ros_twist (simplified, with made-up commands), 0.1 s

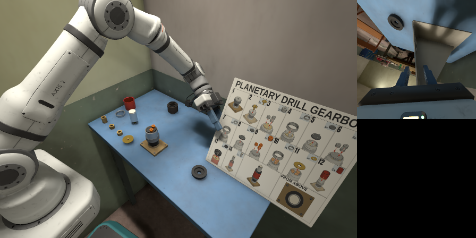R 541 -341 145, -41 -72 -55, 89 -19 -41, 36. Base. Camera 35 -482 593, 66 42 -63, 51 -86 -3

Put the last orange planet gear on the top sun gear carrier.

twist: {linear: {x: 0.011, y: 0.062, z: -0.002}, angular: {x: 0.00, y: 0.00, z: 0.00}}
gripper: {position: 0.036}
cmd_vel: {linear: {x: 0.000, y: 0.000}, angular: {z: 0.00}}
